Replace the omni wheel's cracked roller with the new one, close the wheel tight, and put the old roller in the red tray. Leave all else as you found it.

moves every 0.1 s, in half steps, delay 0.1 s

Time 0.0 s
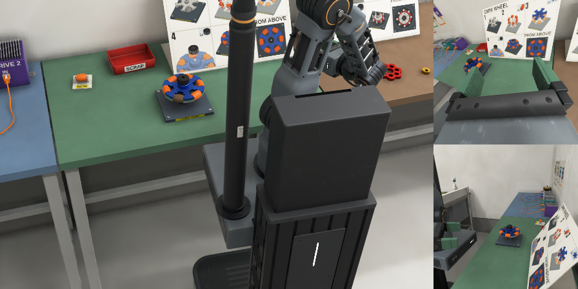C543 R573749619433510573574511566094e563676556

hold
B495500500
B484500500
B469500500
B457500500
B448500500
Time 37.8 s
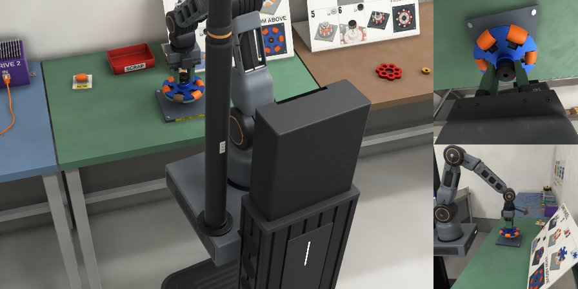C543 R482781623501600500595499531033e515679564

hold
R500486500
R497472502
R482462501
R465464499500502500500
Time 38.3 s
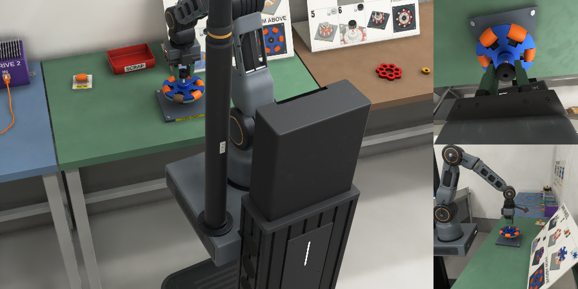C543 R480775624501600500595499531033e515678562

R441488501
R420516501498504501500
R413540500498506501500
R416550501
R420560501501504502500
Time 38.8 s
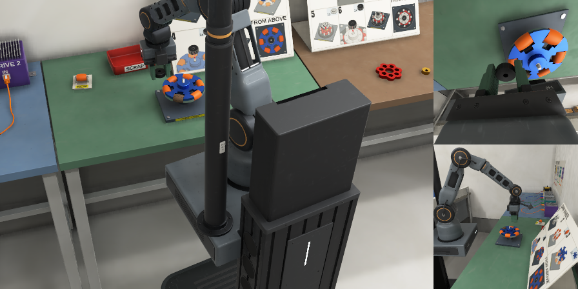C543 R460780624502600499596499528033e504684569

R428568501501504502500
R444574502
R462576501501502502500
R479558500
R493536499
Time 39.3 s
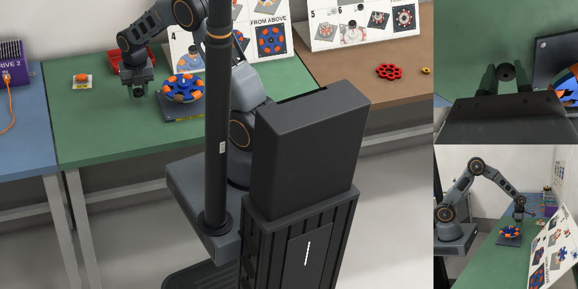C543 R446799624501600500597499526033e491694578

R500520500
R503518501
R501516502
R500512500500500500513
R500506500
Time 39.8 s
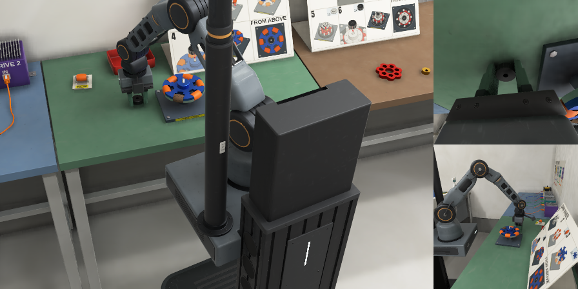C543 R446804624501600500597499526033e489696579

hold
hold
hold
hold
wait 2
R500482500
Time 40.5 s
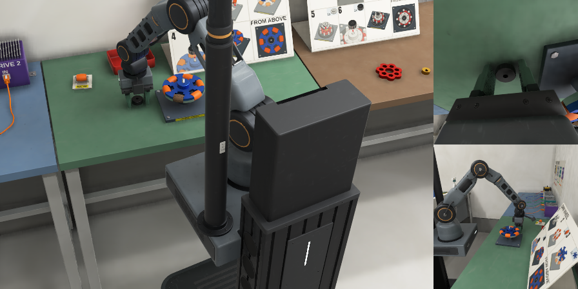C543 R446804624501600500597499526046e489696579

R502460499
R509430500503502501500
R520408503509506500508
R543404504518510499500
R566416504528516501500
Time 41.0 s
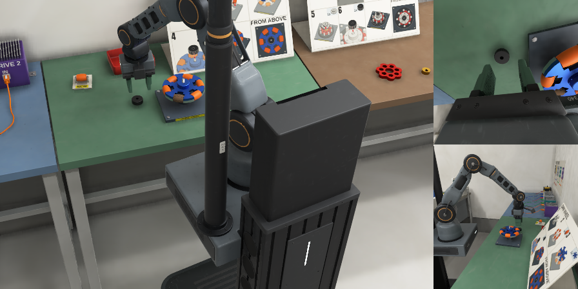C543 R451785624501600508598498521046e499686570

R588434506539522501500
R602454507545524503500
R605474508547524506500
R595490507542522506500
R563508502528514505500
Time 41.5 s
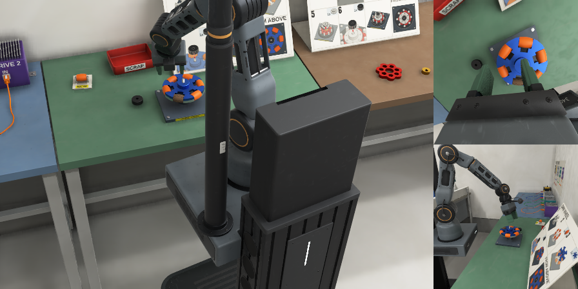C543 R477773626503589546600498499054e519676552

R532520500515506503500
R513516502507502501500
R504506500502502499500
hold
hold
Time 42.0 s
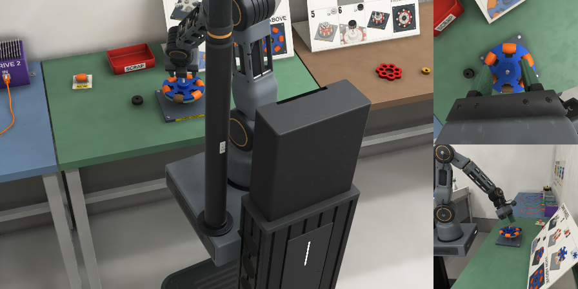C543 R482776626503585552600499495054e520676551

R499510503
R499520503
R499528503500498500500
R501530502
R502526499
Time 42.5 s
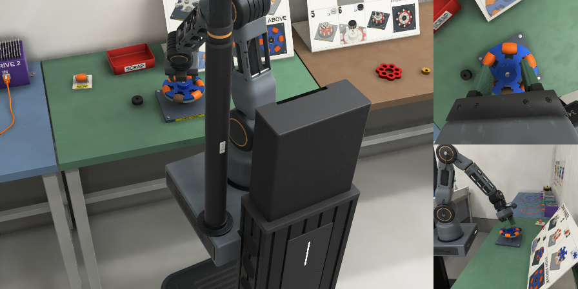C543 R482782627503585552600499496054e517677555

R500518500
R499510498
hold
hold
R501500502500500500460
R501500502500500500460
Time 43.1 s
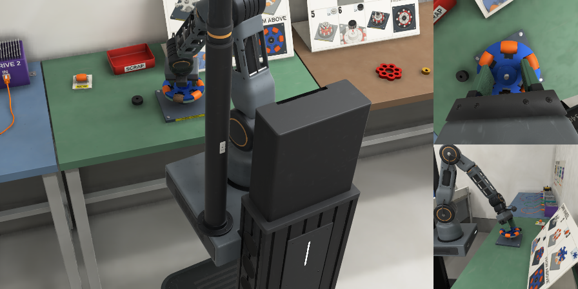C543 R482784627503585552600499496054e515677557

R500500500500500500460
hold
R500500500500500500460
R500500500500500500462
hold
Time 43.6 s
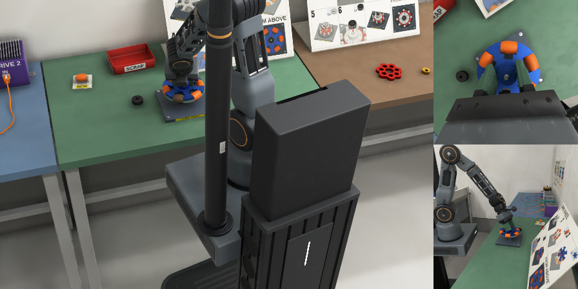C543 R482784627503585552600499496037e515677557

hold
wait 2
R500486500
R500468500
R503442501
R507424505500504500500
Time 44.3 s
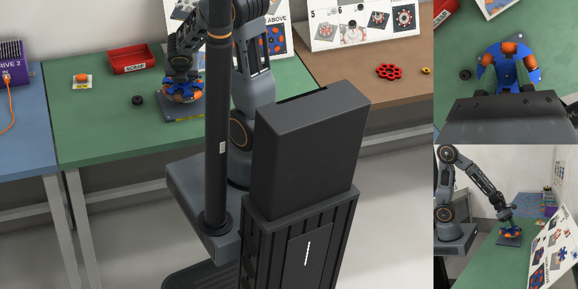C543 R482777627503585552600499496037e519676552

R528436514500510500500
R550460525500516500500
R571488534500524500500
R586512539500528500500
R589532540500528500500
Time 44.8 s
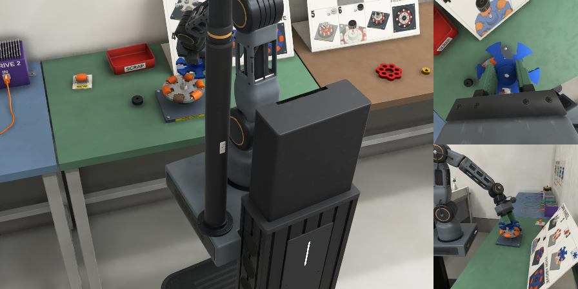C543 R497769634511586550598500479037e524675549

R585546538500528500500
R576562533502526499500
R563574527502522499500
R544584517502514499500
R524582510502508499500
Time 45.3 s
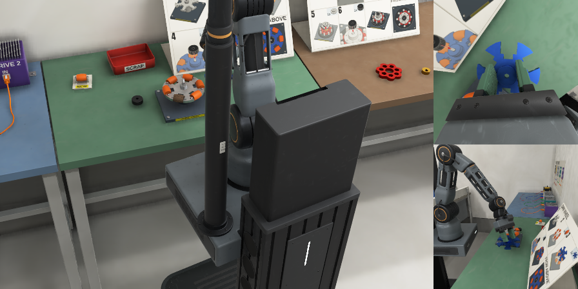C543 R516787642522585548591500459037e520679566

R511562503500504500500
R502538499
R499524498
R499520498
R500516500
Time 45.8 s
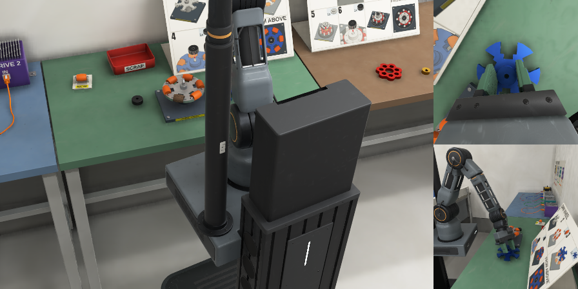C543 R518798643522585547590500457037e518683576

R500512500500500500517
hold
R500502500
hold
hold
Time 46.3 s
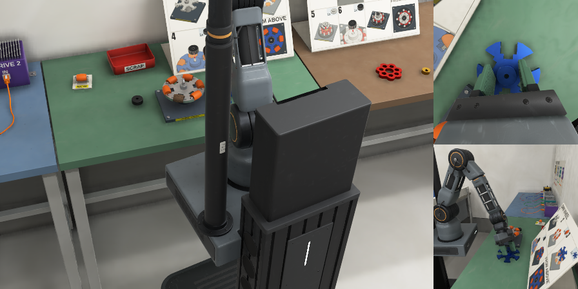C543 R518800643523585547590500457054e517684577

hold
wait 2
R500484500
R499464498500502500500
R490438490501510506500
R475422480503522514484
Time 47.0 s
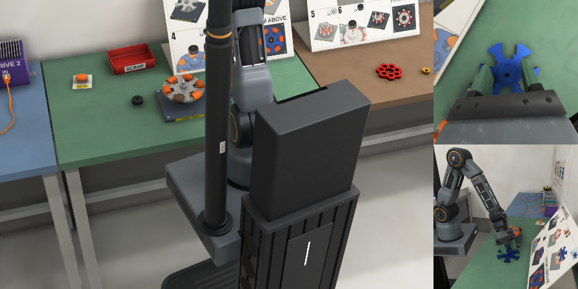C543 R517794642523585547590501455054e519680570

R454428462503540526500
R433442446503558537500
R421462436504570544500
R416480430502576545500
R412490428500580546500
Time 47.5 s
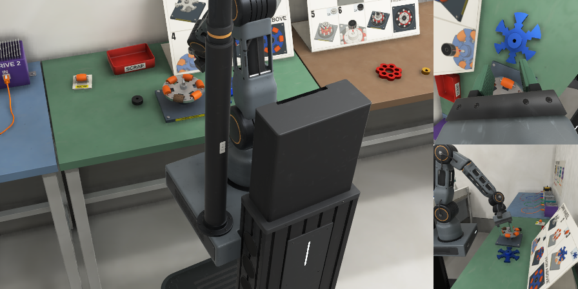C543 R501778629517589541553527420041e522676552

R414498431499578544500
R424508437498570538500
R436516446496560530500
R458522466496540518500
R480524484497522511500
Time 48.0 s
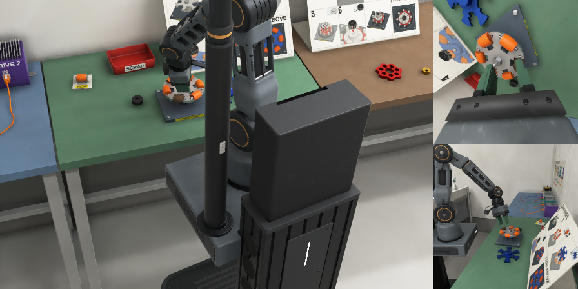C543 R480779612510594533484534407038e519676550

R492516493
hold
R500502500500500500500
hold
hold
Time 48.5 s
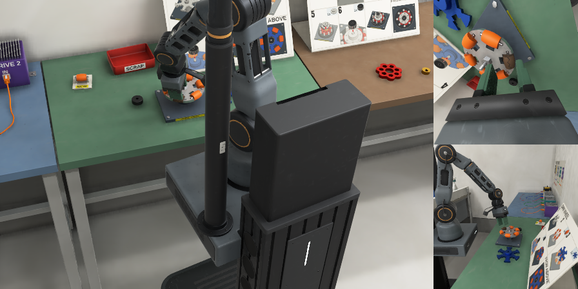C543 R478782611509595531477532408038e518676552

R499508503
R500518504501500502500
R500526504
R501528502
R500524500
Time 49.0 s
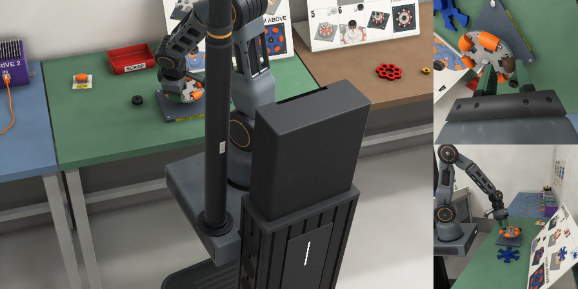C543 R478786612508595532477533408038e514677555

R500518500
hold
hold
R502500499
R502500499500502500462
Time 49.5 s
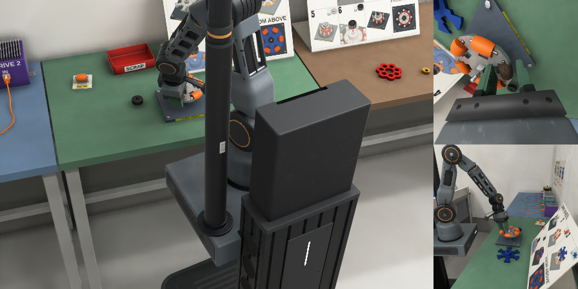C543 R478790612508595532477533408038e513678556

R500500500
hold
hold
hold
hold
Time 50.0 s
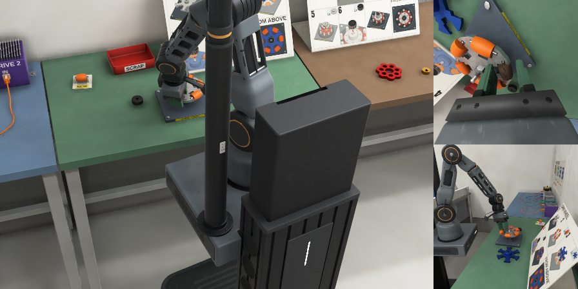C543 R478790611509595531476533409035e513678556

hold
hold
hold
hold
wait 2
R500484500
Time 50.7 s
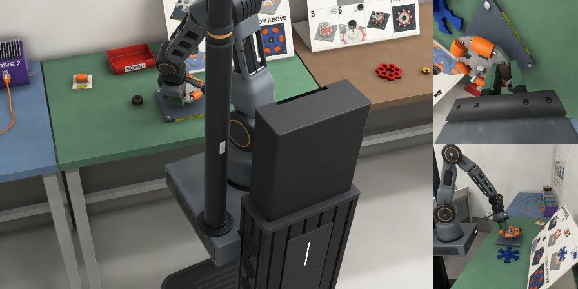C543 R478790611509595531476533409021e513678556

R497466504
R488448520502498499500
R477442540502494499500
R460454564503492501500
R447474582504492500500
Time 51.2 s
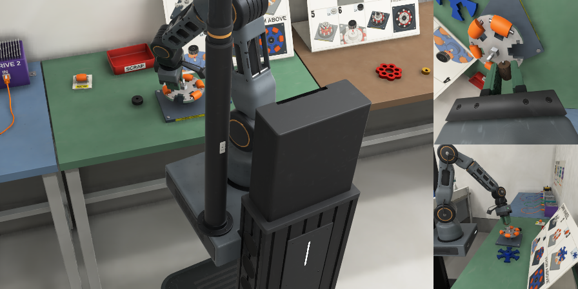C543 R473777620507594533480534408021e515677555

R441492592504492500500
R442500594504492500500
R442504594504490500500
R441508592504490500500
R441508595507490501500
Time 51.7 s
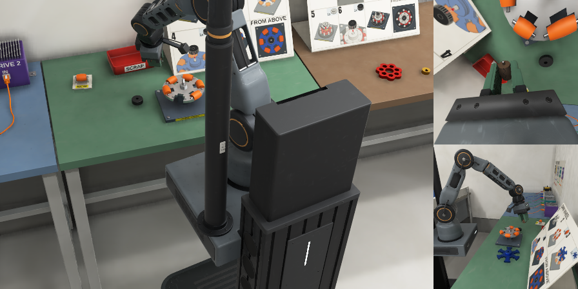C543 R458777646506593536488536408021e501686572

R441508595507490501500
R441510592504490500500
R441514592504490500500
R446522587507492501500
R451528577507492501500
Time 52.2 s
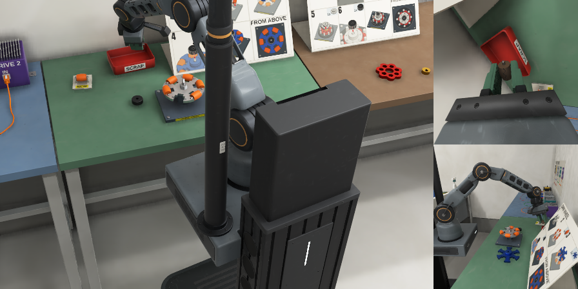C543 R442781671503591540496540409021e489703589

R466530553
R482528526
R494516510
R499506503500498500500
hold
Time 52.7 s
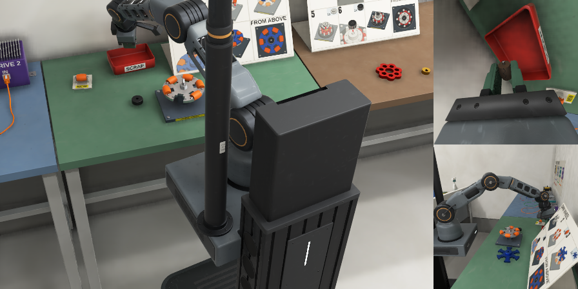C543 R437786679502591542498542409021e485713594

hold
R500510500
R500522500
R500540500502500499500
R500552500
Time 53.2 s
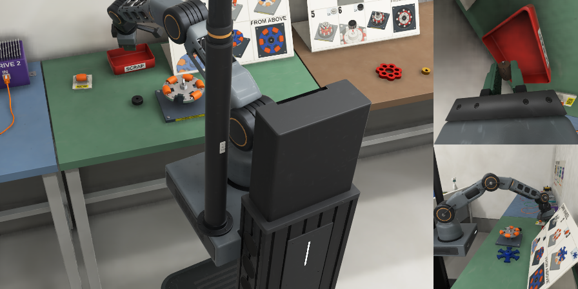C543 R437791679502591542499542409021e485715595

R498548501
R500536500
R500524500
R500516500500500500510
R499506503500500500509
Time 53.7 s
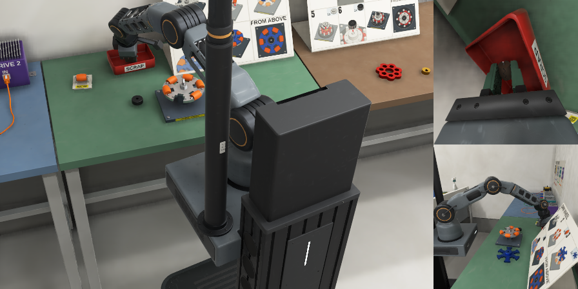C543 R437801679502591542499542409021e483719597

R500498504
hold
hold
hold
hold
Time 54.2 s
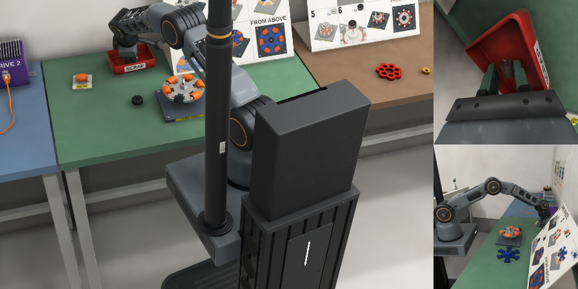C543 R437801680502591542499542409030e483719597

hold
R500484500
R500464500
R496438497
R490424490500500500514
R467428473498496501500
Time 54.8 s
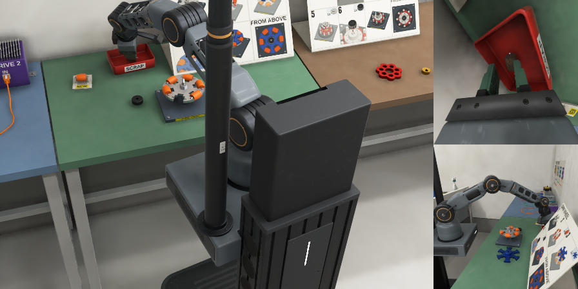C543 R437791679502590543499543410030e485714594

R442448452498494501500
R425472439500494500500
R420490435499492498500
R416504432497492499500
R416514432498492501500
